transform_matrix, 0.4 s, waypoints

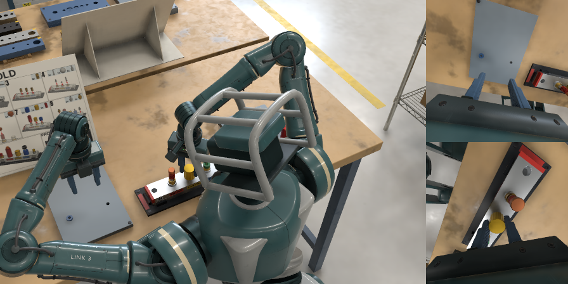R 302 -38 69, 0 0 -100, 85 53 0, 32. L 377 242 145, 1 0 -100, -19 -98 0, 50. Base. Camera -429 535 1138, 52 -47 -72, -64 -76 3
right matrix: -0.527 0.850 -0.002 0.302 0.850 0.527 0.001 -0.038 0.002 -0.001 -1.000 0.069; gripper: 0.032
left matrix: 0.981 -0.195 0.006 0.377 -0.195 -0.981 -0.002 0.242 0.006 0.001 -1.000 0.145; gripper: 0.050
base: 0.000 0.000 0.000

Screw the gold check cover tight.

right matrix: -0.406 0.914 0.003 0.303 0.914 0.406 -0.005 -0.040 -0.006 0.001 -1.000 0.069; gripper: 0.047
left matrix: 0.981 -0.195 0.006 0.378 -0.195 -0.981 -0.002 0.242 0.006 0.001 -1.000 0.145
